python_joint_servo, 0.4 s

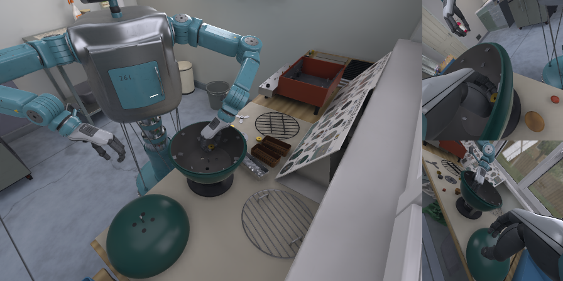R joints 105 54 -108 114 88 -35 3, 479 -139 1003, 6 8 -99, 54 84 10, 33, tips 15 23 124, 23 71 125, 7 71 125. L joints 76 53 -84 95 103 -56 -47, 468 201 901, -5 4 -100, -18 98 5, 17, tips 16 -33 124, 24 -66 125, 6 -64 125. Torso joints 324. Base. Camera 1033 8 1492, -69 23 -68, 36 93 -5
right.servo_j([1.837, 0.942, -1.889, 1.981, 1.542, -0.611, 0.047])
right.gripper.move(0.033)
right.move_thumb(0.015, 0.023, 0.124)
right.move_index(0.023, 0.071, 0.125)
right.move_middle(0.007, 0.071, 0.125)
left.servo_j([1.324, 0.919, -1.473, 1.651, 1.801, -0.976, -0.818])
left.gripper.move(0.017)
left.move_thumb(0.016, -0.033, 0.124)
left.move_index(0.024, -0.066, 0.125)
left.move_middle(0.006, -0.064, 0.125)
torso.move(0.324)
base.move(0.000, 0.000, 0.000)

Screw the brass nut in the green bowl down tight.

left.servo_j([1.376, 0.607, -1.472, 1.180, 2.005, -1.556, -1.720])
left.gripper.move(0.002)
left.move_thumb(0.016, -0.047, 0.118)
left.move_index(0.023, -0.057, 0.123)
left.move_middle(0.006, -0.057, 0.122)
